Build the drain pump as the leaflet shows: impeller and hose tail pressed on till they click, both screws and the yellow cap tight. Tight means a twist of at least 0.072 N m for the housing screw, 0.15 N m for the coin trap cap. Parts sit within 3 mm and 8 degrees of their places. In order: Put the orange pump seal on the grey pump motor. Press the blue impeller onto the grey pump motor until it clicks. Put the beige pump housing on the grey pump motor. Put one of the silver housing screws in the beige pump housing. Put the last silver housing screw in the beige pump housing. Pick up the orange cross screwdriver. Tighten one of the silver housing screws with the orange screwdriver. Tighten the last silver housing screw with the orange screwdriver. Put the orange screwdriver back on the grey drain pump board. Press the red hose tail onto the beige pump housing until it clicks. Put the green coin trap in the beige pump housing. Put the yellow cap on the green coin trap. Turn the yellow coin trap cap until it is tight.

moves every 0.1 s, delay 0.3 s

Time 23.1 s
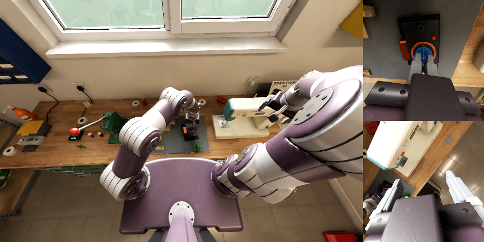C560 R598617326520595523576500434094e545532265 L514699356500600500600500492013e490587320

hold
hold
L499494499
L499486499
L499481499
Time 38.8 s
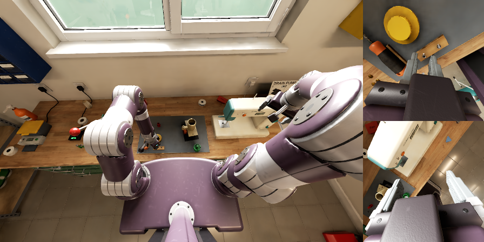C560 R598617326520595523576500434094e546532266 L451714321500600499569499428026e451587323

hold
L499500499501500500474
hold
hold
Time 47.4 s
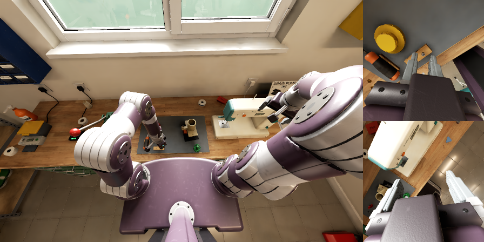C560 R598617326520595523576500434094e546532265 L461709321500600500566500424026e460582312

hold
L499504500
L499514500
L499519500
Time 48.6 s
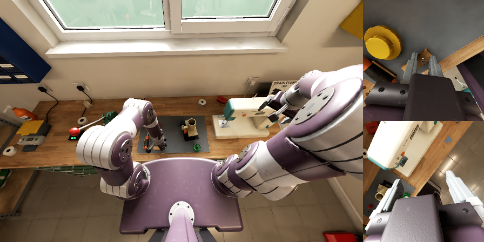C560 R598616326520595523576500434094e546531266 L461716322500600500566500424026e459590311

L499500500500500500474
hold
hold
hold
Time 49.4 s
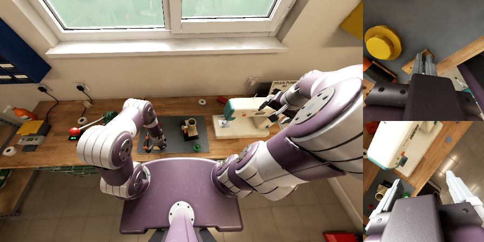C560 R598616326520595523576500434094e546531265 L461716322499600500566500424008e459590311

Re499500500 L514473504500506500500e511474503
Re500500499 L523464507500509500500e514468493
L530457509500511499500e515466484
L539457511499513499500
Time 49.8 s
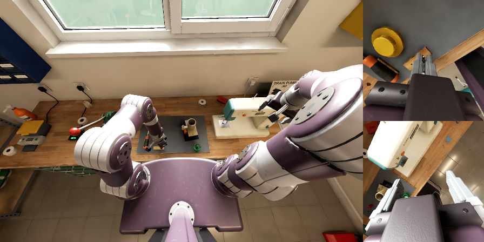C560 R598616326520595523576500434094e546531265 L464708323499600501562501422008e462582311

L545462514499514500500
L552471517499515500500
L556481519499515499500
L559491520499514499500
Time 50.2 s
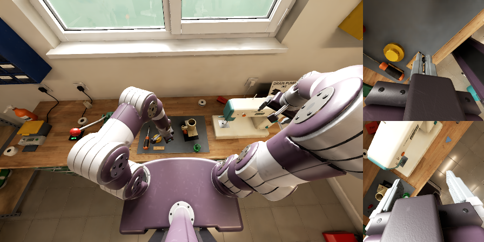C559 R598617326520595523576500434094e546531266 L479692329499600501548501412008e469570304

L559498521500513499500
L557507519500511498500
L551514517500509498500
L534521511
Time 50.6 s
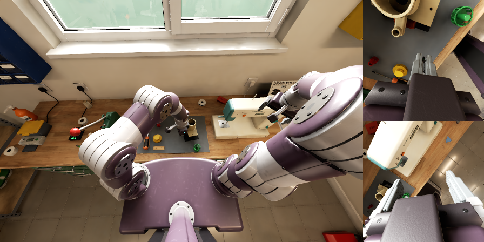C560 R598617326520595523576500434094e546531266 L502687337498600500529501404008e481572305

L517524506501503499500
L505516501
L500506499
hold
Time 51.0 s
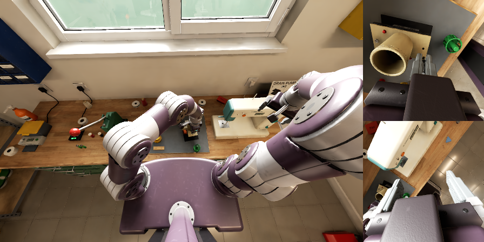C560 R598617326520595523576500434094e545531265 L517695342499600500520500402008e490583309

hold
hold
L499502500
L498504500
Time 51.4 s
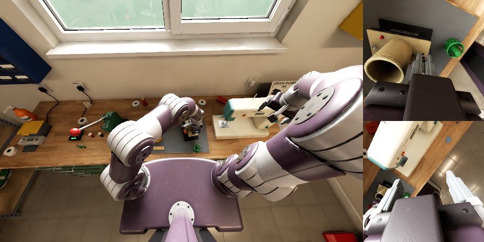C560 R598617326520595523576500434094e546532266 L518697343500600501520501402008e491584310

L498505500
L499505500
L499505499
L499505499
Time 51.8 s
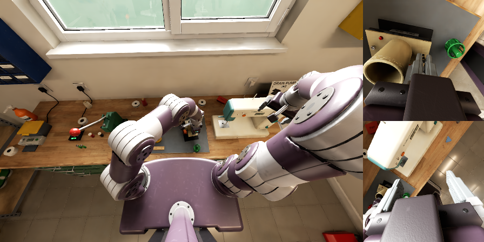C560 R598617326520595523576500434094e546531266 L517698343500600500520500402008e491585310

L499505499
L499505499
L499505499
L499506499
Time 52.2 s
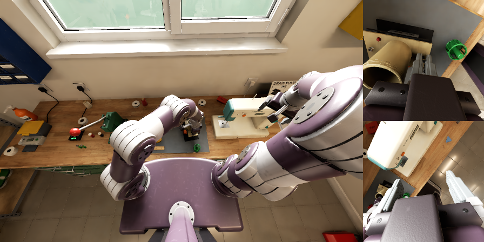C560 R598617326520595523576500434094e546531266 L518701343500600500520500402008e491587311

L499504499
hold
L499499499
hold
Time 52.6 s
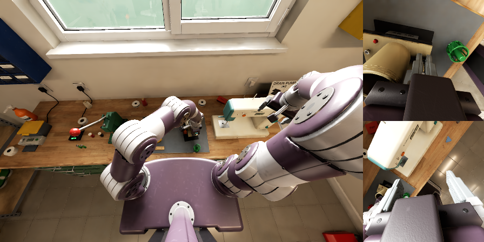C560 R598617326520595523576500434094e546532266 L518703343500600501520501402008e491589311

hold
hold
hold
hold
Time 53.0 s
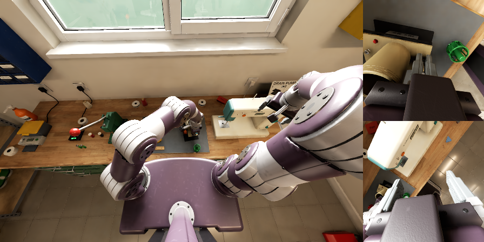C560 R598617326520595523576500434094e546531266 L518703343500600501520501402008e491589311

L499499500500500500515
L499499500500500500506
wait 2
L499496499
L499488499
L499482499
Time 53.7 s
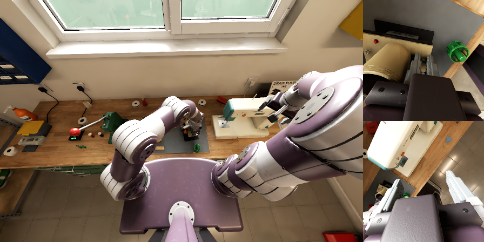C560 R598617326520595523576500434094e546531266 L518703343500600500520500402014e491589311

L499481499
L499486499
L499493499
hold
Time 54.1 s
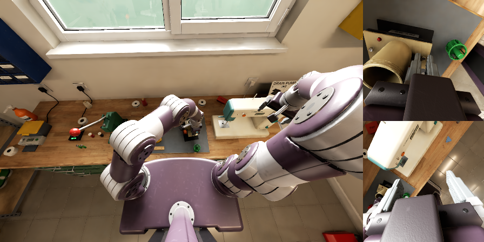C560 R598617326520595523576500434094e546532266 L518698343500600501520501402014e490584310

hold
L499499499
L499492499502499498503
L500477500506497495500
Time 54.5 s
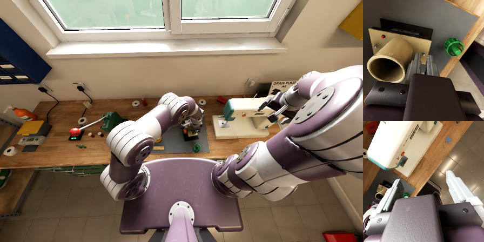C560 R598617326520595523576500434094e546531266 L518695343500600500520501402014e490583310

L497461502510495491505
L491448502513492488500
L478448502513488488507
L461458501509483490500
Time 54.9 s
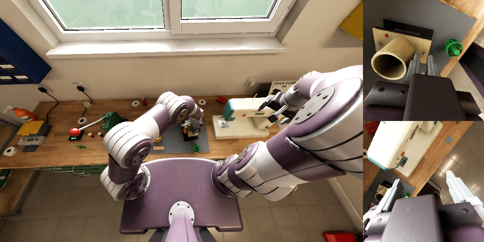C560 R598617326519595523576500434094e545531265 L518689343504600506523505403023e486575305

L446474500505480494505
L438490500501478497500
L435502499499476498504
L435509499498475499500
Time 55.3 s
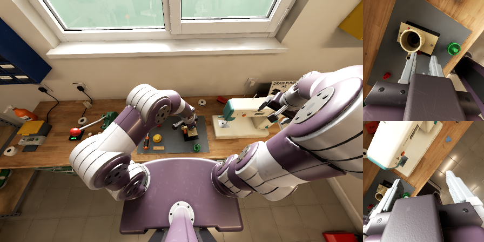C559 R598617326519595523576500435094e546532266 L507670344517595525543515411035e471559295

L434514499499475499505
L434518499499474499500
L435523498499474499500
Re500500499 L435529498498474499500e478512530
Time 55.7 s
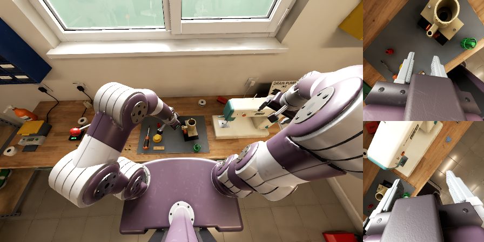C560 R598617326519595523576500435094e546531266 L481671344511595529571513430044e461557293

L437534498496474499500e475517541
L441539497491475499500e471525540
Re500501500 L448541496488477499503e470529539
Re500502500 L458538494487481499500e471529539
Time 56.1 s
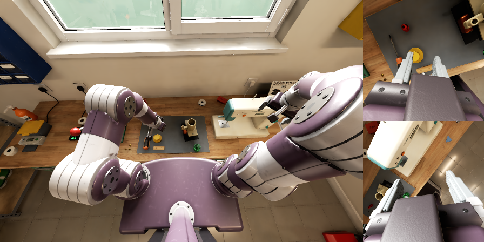C559 R598617326520595523576500435094e546531266 L457682343503596529591509460043e452563304

Re500501500 L464534494487484498500e471526542
Re500500499 L471530494488487498500e473525536
L477526495490489498500
L485516496493493498500
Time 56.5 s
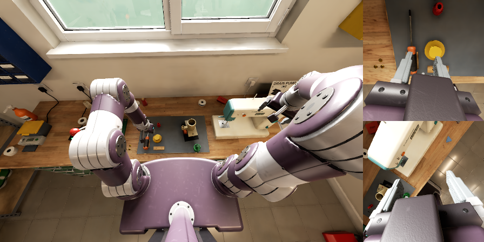C560 R598617326520595523576500435094e546532265 L439698341498599513599503489046e441574320

hold
L499500498
hold
hold
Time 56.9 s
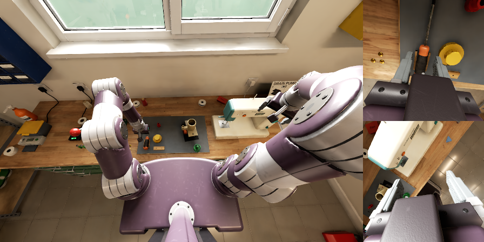C560 R598617326520595523576500435094e546532265 L431706339501600500600499501046e434581325

hold
L500500500
L500500500
hold
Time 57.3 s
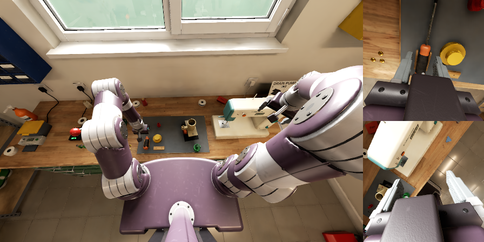C560 R598617326520595523576500434094e546532266 L431706339500600500600500501046e434581326

hold
L502510498
L504521498500501500500
L503526498
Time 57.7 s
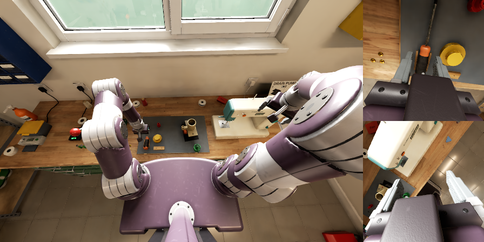C560 R598617326520595523576500434094e546532266 L431707340500600500600500501046e434581326

L501524499
L500519499
L500512499
L500505499
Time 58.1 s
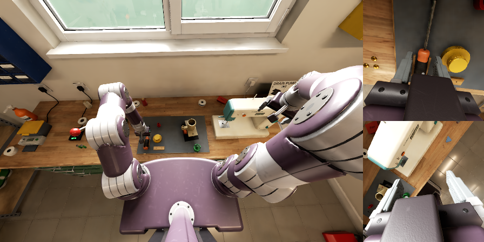C560 R598617326520595523576500434094e546532265 L432717339500600499600500500046e434590329

hold
hold
hold
L500501500
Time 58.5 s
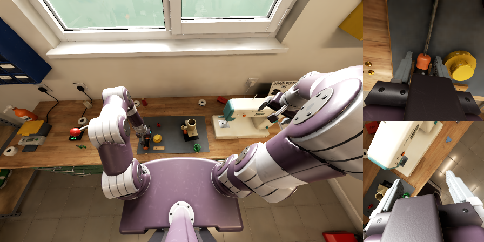C560 R598617326520595523576500434094e546532266 L432720339500600500600500500046e434594329

L499501501
hold
L500499499501500500460
L500500499501500500460
L500500499500500500460
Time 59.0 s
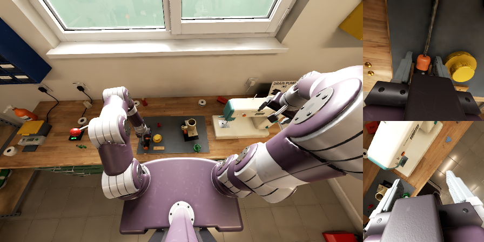C560 R598617326520595523576500434094e546532266 L432720340500600500600500500046e434594329

L500500499500500500490
L500500499500500500490
L500500499500500500490
hold
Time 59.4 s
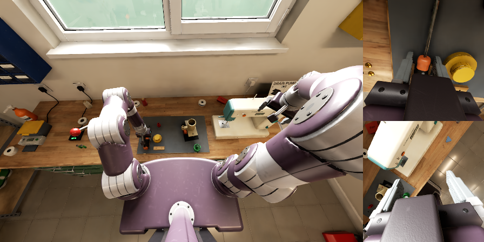C560 R598617326520595523576500434094e546532266 L432720340500600500600500501044e434594329

L500495499
L501483499502498501500
Re500500499 L502470501506494501500e502470499
Re499500500 L504465504513486501500e503467495
L507467507520479499500
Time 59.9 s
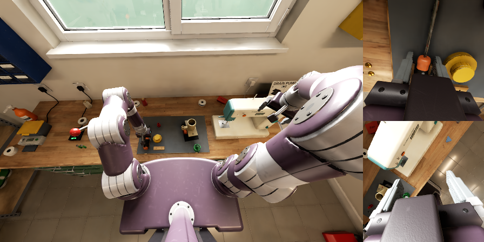C560 R598617326520595523576500434094e546532265 L432719339499600502600501501044e435592328

L512465511525475497500
L517464513526476494500
L519469512526479493466
R498502502500498500497 L518475511526480490500
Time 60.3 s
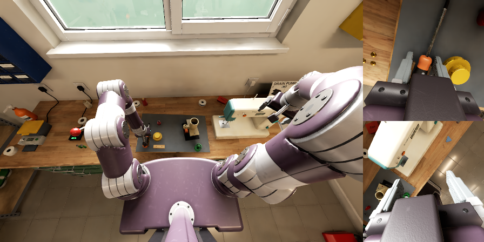C559 R599616326520595523576500434094e547532266 L435706343495596527597497526034e439581326

R488501503500496500500 L512482508522485490500
R487499502 L504491503512492494500
hold
hold
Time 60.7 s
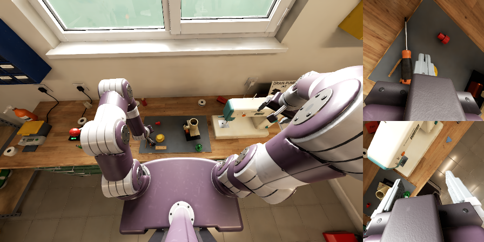C560 R596618327519595523577500437091e545532265 L440695347494582557585474546000e442579323

hold
hold
hold
hold
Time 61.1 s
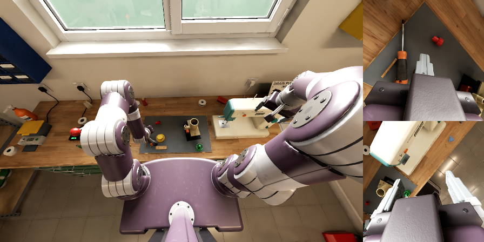C560 R595617327519595523578500437091e545532265 L441694347494580559583471547000e443579323

hold
hold
L497505497487499499514
L495510494474499497522
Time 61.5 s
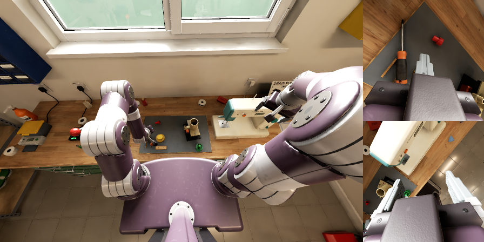C560 R595617327519595523578500437091e545532265 L441694347494580559583471547000e443580323

L494511492467499496500
L494510492468499496511
L496506493476499497500
Re500500499 L497503496484499498500e496500511
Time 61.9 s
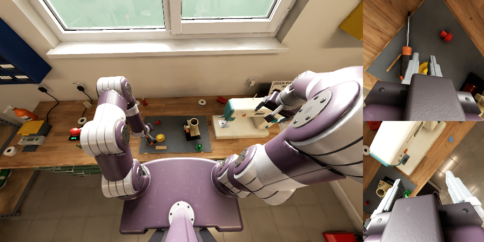C560 R595617327519595523578500437091e545532265 L439698345496594534582484555022e442574323

Re500501500 L498502497489499498500e495500519
Re500502500 L495502497490499499500e494501521
L496503496491500499500
L499503497491500498500
